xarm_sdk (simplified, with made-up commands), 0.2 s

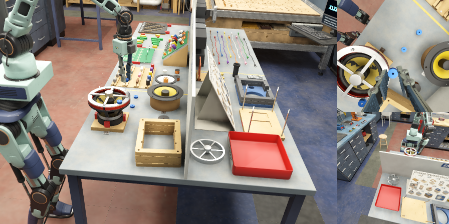R 486 72 204, 0 -1 -100, 59 81 0, 23. Base. Camera 739 -1229 831, -3 85 -53, 100 6 4
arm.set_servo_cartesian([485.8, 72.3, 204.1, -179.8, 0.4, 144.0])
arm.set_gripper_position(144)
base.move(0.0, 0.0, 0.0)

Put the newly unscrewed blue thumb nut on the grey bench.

arm.set_servo_cartesian([489.5, 113.9, 205.5, -180.1, 0.2, 119.7])
arm.set_gripper_position(115)
base.move(-0.1, -0.1, 0.0)
